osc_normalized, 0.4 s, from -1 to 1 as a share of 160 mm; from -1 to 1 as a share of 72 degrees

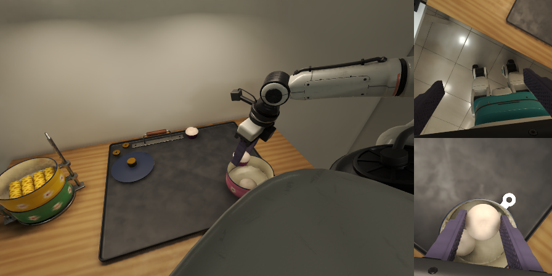R 311 -497 105, 23 -3 -97, -9 -100 0, 53. L 333 68 469, 0 0 -100, 0 -100 0, 128. Base. Head -53 39. Camera 122 -68 551, 47 -62 -63, -79 -61 0

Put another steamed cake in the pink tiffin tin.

[-0.003, 0.003, -0.320, 0.000, 0.000, 0.000, 0.18, 0.000, 0.000, 0.000, 0.000, 0.000, 0.000, -1.00, 0.000, 0.000, 0.000, 0.000, 0.000]
